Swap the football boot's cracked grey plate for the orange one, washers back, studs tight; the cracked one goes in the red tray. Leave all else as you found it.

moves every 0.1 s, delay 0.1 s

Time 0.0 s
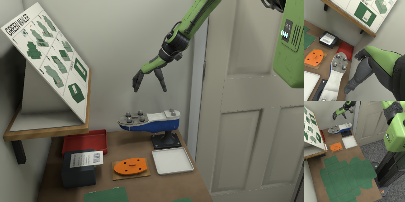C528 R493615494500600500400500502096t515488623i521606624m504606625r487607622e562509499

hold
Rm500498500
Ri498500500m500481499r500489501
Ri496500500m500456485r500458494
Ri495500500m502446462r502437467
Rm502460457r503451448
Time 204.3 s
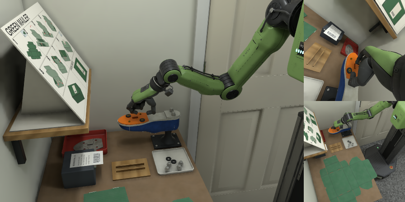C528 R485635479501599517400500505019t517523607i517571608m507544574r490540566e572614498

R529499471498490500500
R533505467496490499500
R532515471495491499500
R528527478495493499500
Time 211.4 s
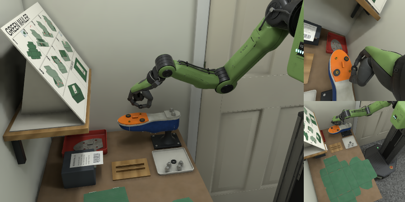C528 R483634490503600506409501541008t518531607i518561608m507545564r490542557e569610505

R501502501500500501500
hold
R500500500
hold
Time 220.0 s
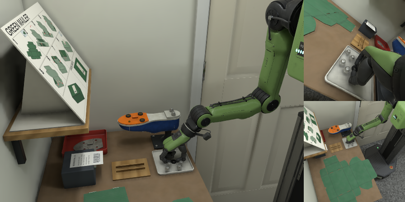C528 R516678455501600499402500482010t517529606i518564607m507544574r490540566e608623487

Rt500503500i500496501
Rt500500499i500499500
R500501500500500500500t501502498i501498498m500500498r500500498
Rt501503498m500500497r500500497
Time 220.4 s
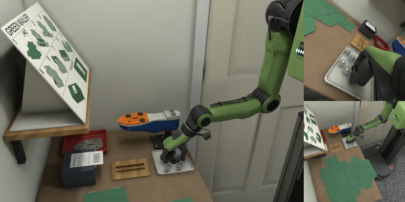C528 R516677455500600499402500482008t517530607i518561608m507544574r490540566e608623487

R500499500t501504499i501496498m500500497r500500497
R500496500t500503499m500500497r500500497
R500493500m500500497r500500497
R500491500m500500497r500500497
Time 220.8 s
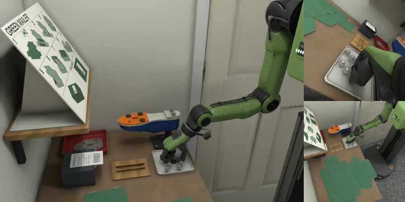C528 R516677455500600499402500482007t518531606i518562608m507544570r490540562e608623487

R500487500500501500500
R499481500m500500497r500501498
R496471501500502500500
R491461503500503500500
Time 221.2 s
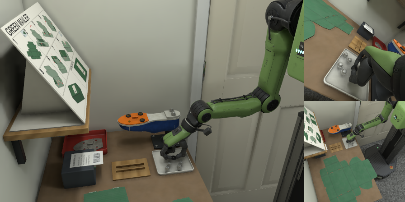C528 R516671455500600499402500483007t518531607i518562608m507544567r490540559e608623487

R484457505501504500500m500501499r500501499
R478458507502505500500
R474459509502505500500
R473459509503505500500
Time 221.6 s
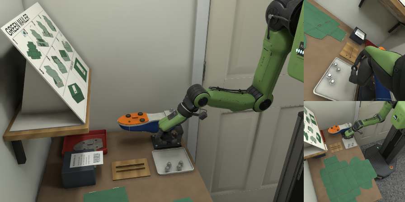C528 R510654457500600500401500488007t518531607i518562608m507544565r490542558e599622489

R471461511503506500500
R469465513503506500500
R464475517503508500500
R460484521503509500500
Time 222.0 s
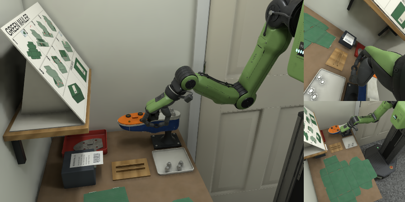C528 R497637462500600504400500497007t518531607i518562608m507545564r490542558e582619489

R458491524502509500500
R459495525502509500500
R465500522501508500500
R472503518500506501500
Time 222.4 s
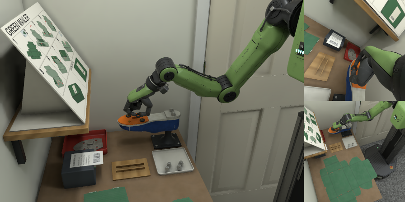C528 R480633471502600507401501510007t518531607i518562608m507545565r490542558e566612491

R484507511500503501500
R495509504
R500507501
hold
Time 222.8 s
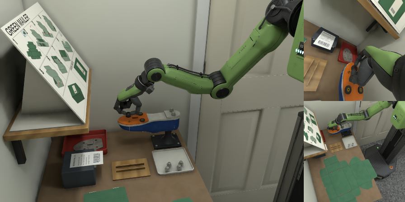C528 R472635476502600507401501516007t518531607i518562608m507545565r490542558e561610492

hold
hold
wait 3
R501507500501499500500
R502513500501498500500
